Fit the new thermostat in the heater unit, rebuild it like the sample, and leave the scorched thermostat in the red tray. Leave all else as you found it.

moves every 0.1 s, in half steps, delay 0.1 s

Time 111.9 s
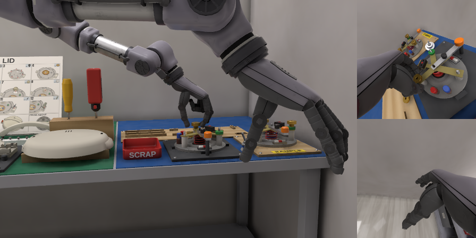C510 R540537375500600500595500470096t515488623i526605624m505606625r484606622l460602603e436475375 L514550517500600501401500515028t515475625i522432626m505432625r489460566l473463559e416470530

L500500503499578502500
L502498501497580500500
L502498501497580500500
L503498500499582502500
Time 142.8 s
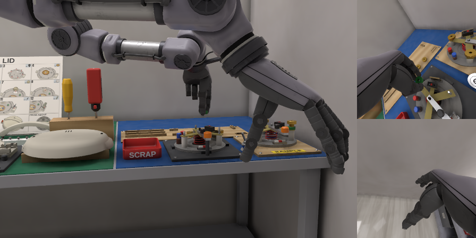C510 R540537375500600500595500470096t515488623i526605624m505606625r484606622l460602603e436475375 L517540518501600500486500401015t515472624i522441625m505443625r488458556l472460551e431486500

L443500592502468501500
L445504591500470503500
L448518583499472502500
L452536574500474500500
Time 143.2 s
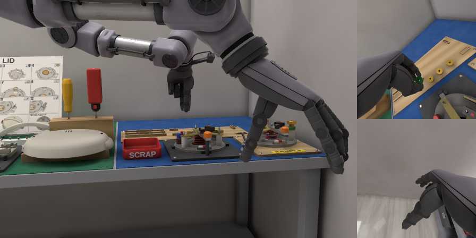C510 R541537375500600500595500470096t515488623i526605624m505606625r484606622l460602603e436475374 L505542537500600500509499400015t515472624i522441625m505443625r488457556l472460550e426479517

L472562544
L490580517500494500500
L498572499
L501548496
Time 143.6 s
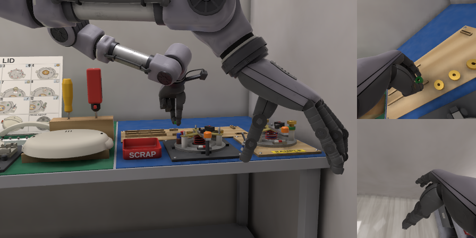C510 R541537374500600500595500470096t515488623i526605624m505606625r484606622l460602603e436475375 L501556543500600499517499401015t515471624i522441625m505443625r488457556l472460550e427481514

L501526498
hold
hold
hold
L498502503
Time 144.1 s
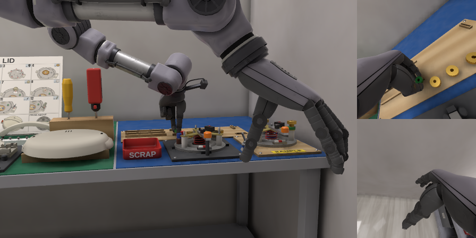C510 R541537375500600500595500470096t515488623i526605624m505606625r484606622l460602603e436475375 L501560543500600500516500401015t515471624i522441625m505443625r488457556l472460550e428482511

L495504506
L496504505
L499504502
L500504500
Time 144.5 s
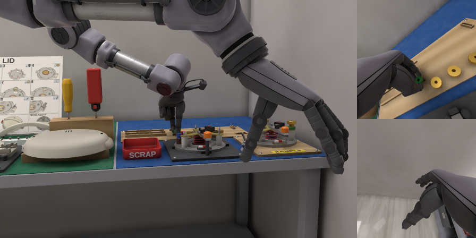C510 R540537375500600500595500470096t515488623i526605624m505606625r484606622l460602603e436475375 L500560544500600500516500401015t515471624i522441625m505443625r488457556l472460550e428482512

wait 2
Lt501495499i500503499m500502499
Lt500500499i500501500m500501500
Lt500501500i500499500m500499500
hold
Lt500501500i500499500m500498500
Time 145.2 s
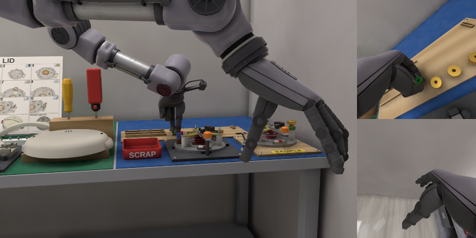C510 R541537375500600500595500470096t515488623i526605624m505606625r484606622l460602603e436475375 L500561544500600500516500401018t515474624i522439625m505442625r488457556l472460550e428482511

Li500498500m500498500
Lt500505500i501494500m500495500
Lt500504500i501493500m500492500r500502505l500501504
Lt500502500m500493500r500503506
Lt500499500r500502508l500501504
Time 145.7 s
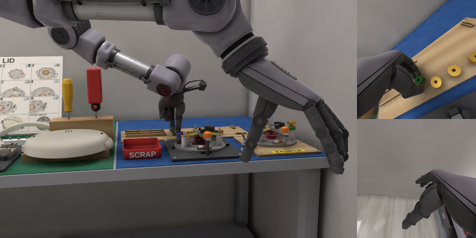C510 R541537375500600500595500470096t515488623i526605624m505606625r484606622l460602603e436475375 L500561544500600500516500401029t515477624i522432625m505434625r489459560l472461554e428482511

Lt500497501m500498501l500501504
Lr500500504l500501504
L500488500t500498500m500499500l500501504
L500468500
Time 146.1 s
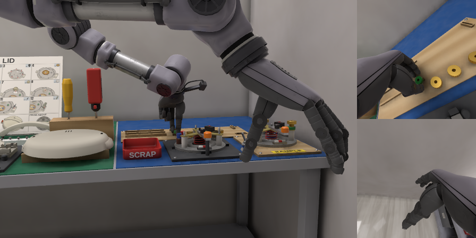C510 R541537375500600500595500470096t515488623i526605624m505606625r484606622l460602603e436475375 L500560544500600500516500401028t515475625i522432626m505432625r489460566l473462558e428482512

L500456500
L500454500
L500464500
L499482502
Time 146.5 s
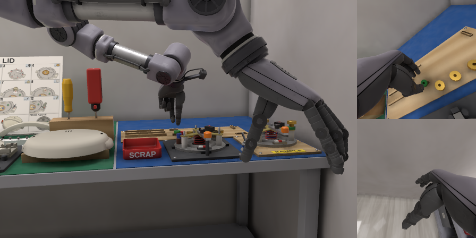C510 R541537375500600500595500470096t515488623i526605624m505606625r484606622l460602603e436475375 L500551544501600500516500401028t515474624i522432626m505432625r489460566l473462560e425479517

hold
hold
L500478500t500498500i500502500m500501500
L502456494500504500500t500497500
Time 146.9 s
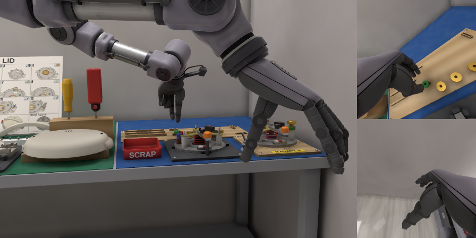C510 R540537374500600500595500470096t515488623i526605624m505606625r484606622l460602603e436475375 L500549544500600500516500401027t515474624i522432626m505432625r489460566l473462560e425478519

L510452473503526500500t501492498i500504499m500503499r500500499l500500499
L519462444501550498500t500499500i500501500m500499500r500500501l500501500
L525478419501568498500t500502500m500501500
L531492408502582497500r500500501
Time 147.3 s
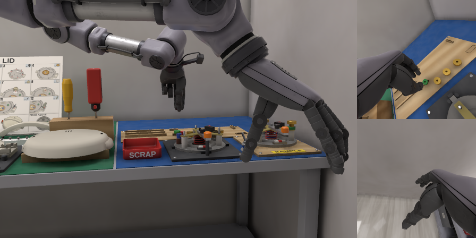C510 R541537375500600500595500470096t515488623i526605624m505606625r484606622l460602603e436475375 L504540533501600501483501402022t515471624i522434625m505433625r489460566l473463559e419479519

L531500401501588496500
L532502397499590494500
L534500398498590493500
L533500402498588493500
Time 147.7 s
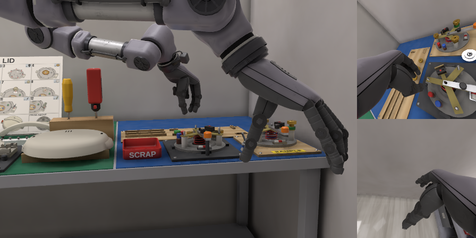C510 R540537374500600500595500470096t515488623i526605624m505606625r484606622l460602603e436475375 L512540511505600499426503433023t515472624i522434626m505434625r489460567l473463560e411482511

L533502405496586495500
L530506413496578495500
L520522443496552495500
L510536473497526498500
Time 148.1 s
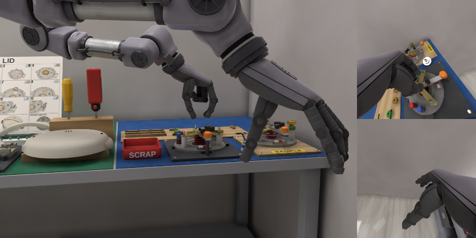C510 R541537375500600500595500470096t515488623i526605624m505606625r484606622l460602603e436475375 L518542494506600495402505480023t515472624i522434626m505434625r489460567l473463560e411484507

L503530492
hold
hold
L500500500
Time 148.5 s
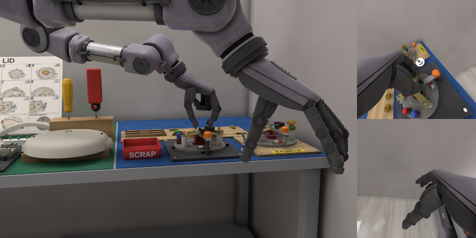C510 R541537375500600500595500470096t515488623i526605624m505606625r484606622l460602603e436475375 L518545493506600494402505483023t515473624i522434626m505434625r489460567l473463560e412485506

L500502500
L500516500
L501532498
L501532498
L501524498
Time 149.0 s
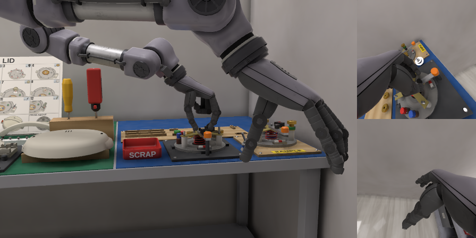C510 R540537375500600500595500470096t515488623i526605624m505606625r484606622l460602603e436475375 L518550493506600494402505483023t515472624i522434626m505434625r489460567l473463560e412486503

L500514500
hold
hold
hold
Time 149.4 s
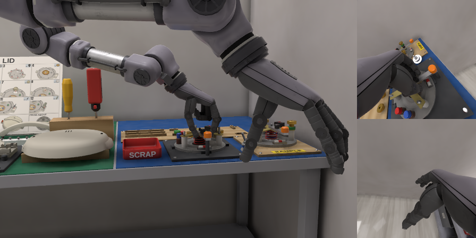C510 R541537375500600500595500470096t515488623i526605624m505606625r484606622l460602603e436475375 L518552493506600494402505483023t515473624i522434626m505434625r489460567l473463560e413486503

Lt500497501i500504500m500502501
Lt500496501i499506500m500504501
Lt500495500i499506500m500505500
Lt500494500i499506500m500506500
Lt500494500i499506500m500506500
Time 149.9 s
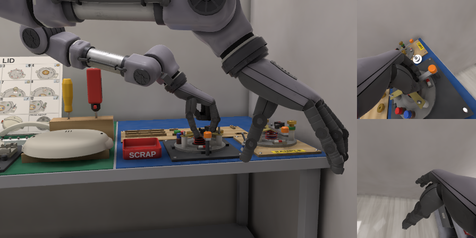C510 R541537375500600500595500470096t515488623i526605624m505606625r484606622l460602603e436475375 L518552493506600494402505483014t515468625i522440626m505438625r489460567l473463560e413486503

Lt500500499i500502500m500505500
Lt501494498i500504498m500502498r500500499
Lt502483494i499509496m500506496r500500497l500499498
Lt503474490i499512495m500510494l500500497
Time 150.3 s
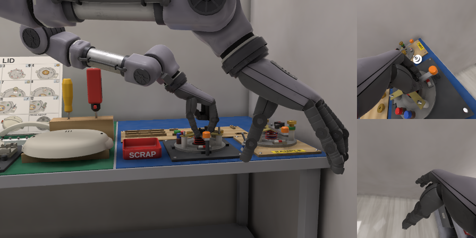C510 R541537375500600500595500470096t515488623i526605624m505606625r484606622l460602603e436475375 L518552493506600494402505483011t515467625i521442626m505441625r489460566l473463559e413486503

Lt503473489i499513495m500511495r500500497
L500498500503500500500i499514495r500500497l500500498
L500492500507500500500r500500497l500500498
L501488498508500499500r500500497l500500498
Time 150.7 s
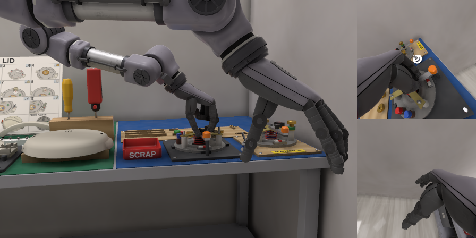C510 R541537375500600500595500470096t515488623i526605624m505606625r484606622l460602603e436475375 L518552493506600495402505483008t515465624i521442626m505442625r489460562l473463556e412486502

L501486498507500498500r500500497l500500498
L500488500506500499500
L500488500t504475490r500499498l500499498
L503490500
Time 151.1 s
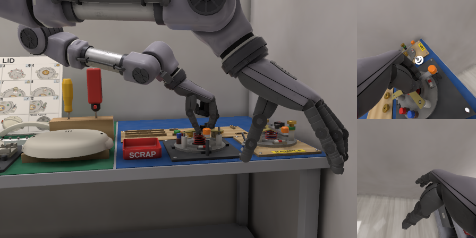C510 R540537375500600500595500470096t515488623i526605624m505606625r484606622l460602603e436475375 L518549493507600500402507483008t515465624i521442626m505441625r489460559l473463554e412486501

hold
L500498500r500499498l500499499
hold
L500498500
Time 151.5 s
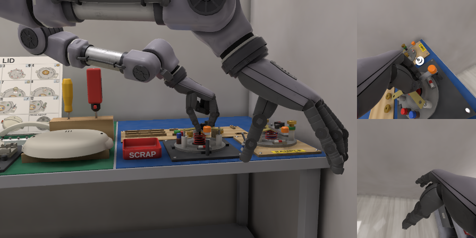C510 R540537375500600500595500470096t515488623i526605624m505606625r484606622l460602603e436475375 L518548493507600500402507484008t515465624i521442626m505442625r488459557l473461552e412486501

Lr500499499l500499499
L500496500
L500492500
L502490501
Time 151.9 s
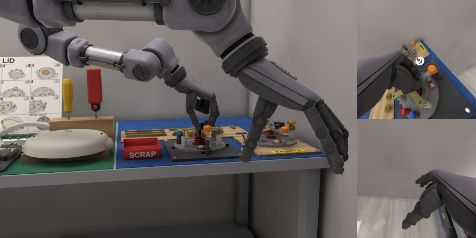C510 R541537375500600500595500470096t515488623i526605624m505606625r484606622l460602603e436475375 L518548493507600500402507484008t515465624i521442626m505442625r488457555l472460551e412486502

L502488501
L500490500
hold
hold
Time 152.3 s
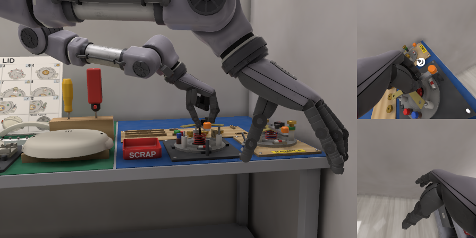C510 R541537375500600500595500470096t515488623i526605624m505606625r484606622l460602603e436475375 L518546493507600500402507484008t515465624i521442626m505442625r488457555l472460551e412486503

hold
hold
L500484500
L499468504502496501500
L491470526502480501500
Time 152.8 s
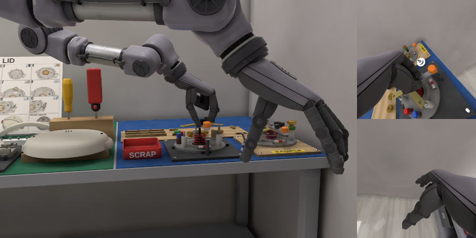C510 R540537375500600500595500470096t515488623i526605624m505606625r484606622l460602603e436475375 L518544493507600500402507483008t515465624i521442626m505442625r488457555l472460551e411486504

L478482549500462500500
L468494569500448500500
L465498584500436500500
L465500586500432500500
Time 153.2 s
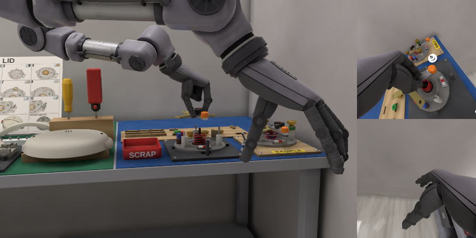C510 R540537375500600500595500470096t515488623i526605624m505606625r484606622l460602603e436475375 L513540505506600502412506454008t515465624i521442626m505442625r488457555l472460551e409483510

L464500585500432500500
L463502587502432501500
L461502588502430501500
L464500588502432501500
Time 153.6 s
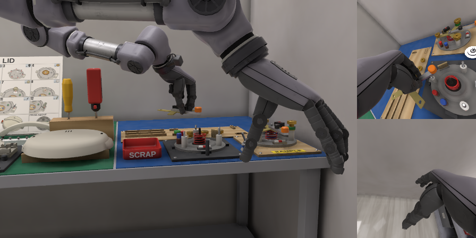C510 R540537375500600500595500470096t515488623i526605624m505606625r484606622l460602603e436475375 L505541524504600504446506416008t515465624i521442626m505442625r488457555l472460551e410479517

L464500588502432501500
L463502590502432501500
L464508585499434502500
L471532568499446502500t504476490i499515493
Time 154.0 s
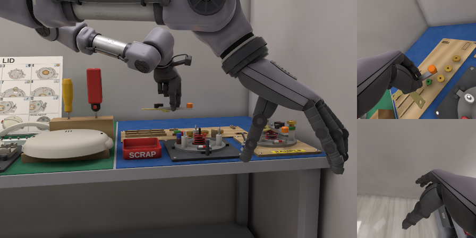C510 R541537375500600500595500470096t515488623i526605624m505606625r484606622l460602603e436475375 L497541543502600506494506400008t515465624i521442626m505442625r488457555l472460551e416473526

L481558546500462503500
L490570520500482503500
L496566505
L498548499
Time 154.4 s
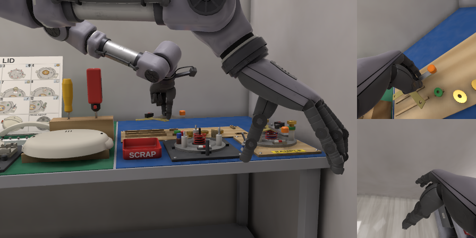C510 R541537374500600500595500470096t515488623i526605624m505606625r484606622l460602603e436475375 L493553552499600506517506402008t515465624i521442625m505442625r488457555l472460551e421478520

L500534497
L500522500
L500514500
L500508500
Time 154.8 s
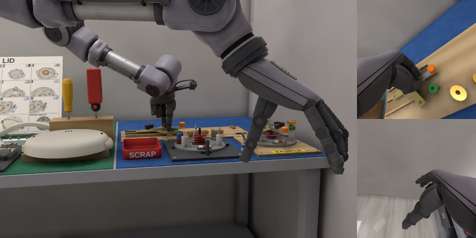C510 R541537375500600500595500470096t515488623i526605624m505606625r484606622l460602603e436475375 L493560551499600506517506402008t515465624i521442625m505442625r488457555l472460551e423480516

hold
hold
hold
Lt502481493i499511496m500508496
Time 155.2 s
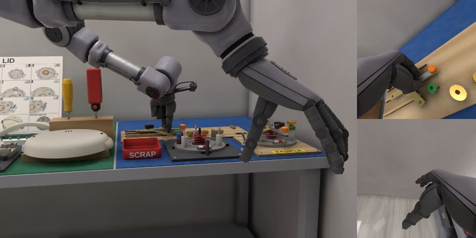C510 R541537375500600500595500470096t515488623i526605624m505606625r484606622l460602603e436475375 L493560551499600506516506402008t515465624i521442625m505442625r488457555l472460551e423480516

Lt501494498i500504499m500503499
Lt500501500i500499500m500499500
hold
Li500499500m500499500
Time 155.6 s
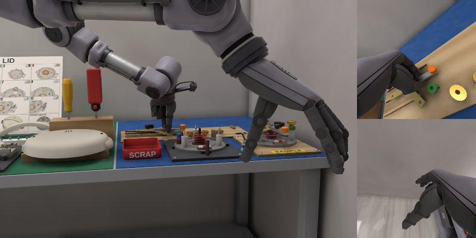C510 R541537375500600500595500470096t515488623i526605624m505606625r484606622l460602603e436475375 L493560551499600506516506402012t515467624i522441625m505440625r488457555l472460551e423480516

Lt500501500m500499500
Lt500503500i500497500m500497500
Lt500507500i501492500m500493500r500501503l500501502
Lt500509500i501490500m500491500r500501505l500501504
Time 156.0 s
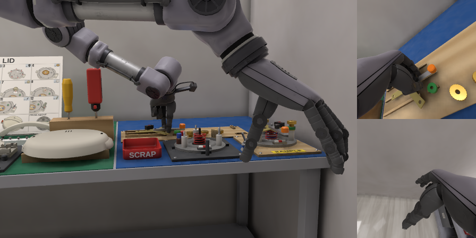C510 R541537375500600500595500470096t515488623i526605624m505606625r484606622l460602603e436475375 L493561551499600506516506402019t515471624i522437625m505437625r488458556l472460552e423480516

Lt500510500i501489500m500490500r500501506l500501504
Lt500508500i501491500m500491500r500501506l500501505
Lr500501505l500501504
Lt500503500r500501504l500501503
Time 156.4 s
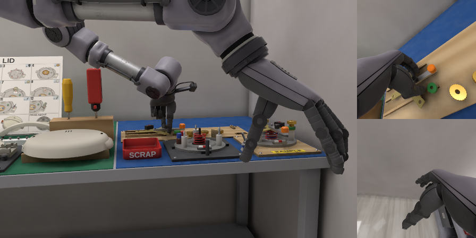C510 R541537375500600500595500470096t515488623i526605624m505606625r484606622l460602603e436475375 L493561551499600506516506402041t515481624i523425625m505426625r489459564l473462558e423480516

hold
Ll500500501
hold
L500496500
L500478500
L500456500
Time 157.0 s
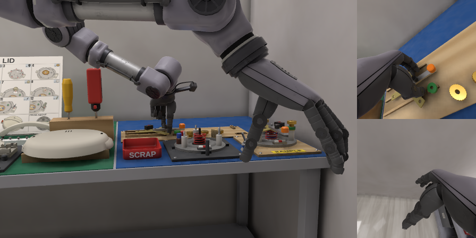C510 R541537375500600500595500470096t515488623i526605624m505606625r484606622l460602603e436475375 L493560551499600506516506402043t515482624i523424625m505425625r489460566l473462559e422480517

L501430498
L504416491500502500500
L518428463498512499500
L533452432497522500500
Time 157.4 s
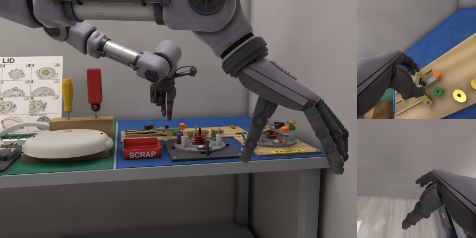C510 R541537375500600500595500470096t515488623i526605624m505606625r484606622l460602603e436475375 L494544549500600506514506401043t515482624i523424625m505424625r489460566l473462559e418474525

L540478413496526502500
L546492405494530501500
L546500405497530500500
L545500406497530500500
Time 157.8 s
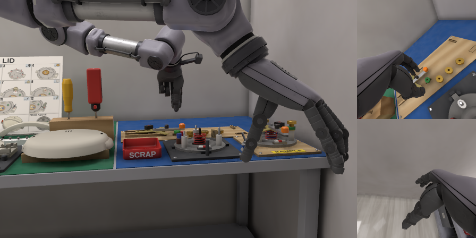C510 R541537375500600500595500470096t515488623i526605624m505606625r484606622l460602603e436475375 L503540531500600503494503400043t515482624i523424625m505424625r489460566l473462559e421483511

L546500405496530499500
L545502406496530499500
L541516416497526500500
L533532432497522500500
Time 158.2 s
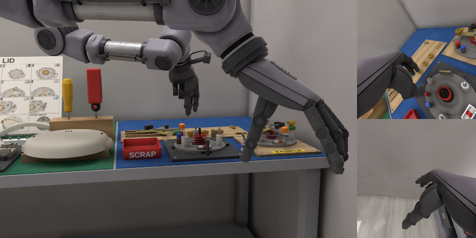C510 R541537375500600500595500470096t515488623i526605624m505606625r484606622l460602603e436475375 L513540510500600501472501404043t515482624i523424625m505424625r489460566l473462559e425489494

L518544463497512500500
L504548488
L500530500
hold
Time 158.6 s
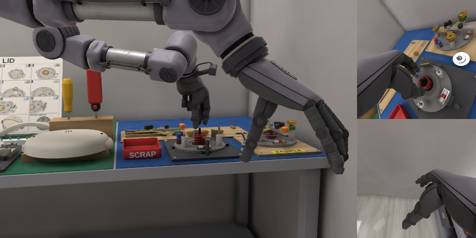C510 R541537375500600500595500470096t515488623i526605624m505606625r484606622l460602603e436475375 L516549503500600500465500406043t515482624i523424625m505424625r489460566l473462559e427490488

hold
hold
L499516502
L500532503
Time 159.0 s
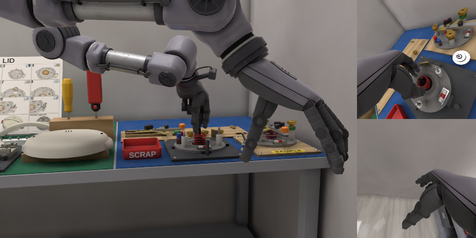C510 R541537375500600500595500470096t515488623i526605624m505606625r484606622l460602603e436475375 L516551503500600500465500406043t515482624i523424625m505424625r489460566l473462559e427490488

L502534501
L500526500
L500514500
hold
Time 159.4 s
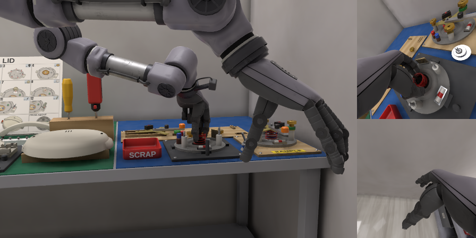C510 R540537375500600500595500470096t515488623i526605624m505606625r484606622l460602603e436475375 L516557503500600500465500406043t515482624i523424625m505424625r489460566l473462559e428490487

hold
L500500500
Lt500498500i500502500m500502500
Lt500495500i499505500m500505500
Li499505500
Lt500495500i499505500m500505500
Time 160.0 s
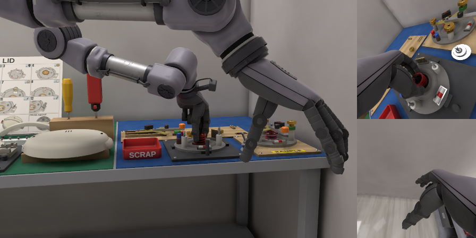C510 R541537375500600500595500470096t515488623i526605624m505606625r484606622l460602603e436475375 L516557503500600500465500406035t515478624i523428626m505429625r489460566l473462559e428490487

Lt500496500i499506500m500505500
Lt500499500i500503500m500505500
Lt500501500i500500499m500505500
Lt501495499i500503499m500501499
